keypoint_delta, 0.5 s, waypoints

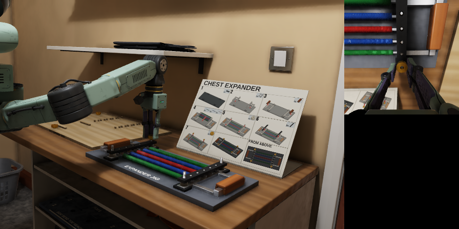R -58 280 1098, 0 100 -1, -74 0 67, 25. Base. Camera 354, 1 19 98, 100 -5 0

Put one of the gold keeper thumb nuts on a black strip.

R499506499470500495529500505
